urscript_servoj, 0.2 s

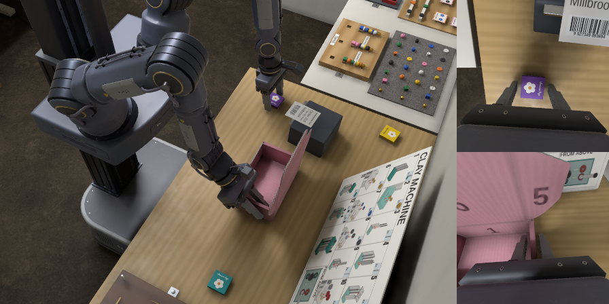R joints -16 59 -17 119 14 -41 -9, 525 -152 815, 71 0 -71, 0 -100 0, 24. L joints -12 48 -25 124 17 -1 -28, 395 223 796, 17 -1 -99, -9 -100 0, 64. Torso joints 542. Base. Camera 704 -685 1896, -26 50 -83, 89 46 0
servoj([-0.2879, 1.0338, -0.2996, 2.0776, 0.2399, -0.7114, -0.1560]) # right
rq_move(198) # right
servoj([-0.2063, 0.8294, -0.4335, 2.1670, 0.3015, -0.0115, -0.4891]) # left
rq_move(107) # left
set_torso([0.542])
set_base([0.000, 0.000, 0.0000])

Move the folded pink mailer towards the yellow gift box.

servoj([-0.2873, 1.0325, -0.2996, 2.0778, 0.2388, -0.7104, -0.1558]) # right
rq_move(186) # right
servoj([-0.2078, 0.8285, -0.4338, 2.1675, 0.3016, -0.0124, -0.4888]) # left
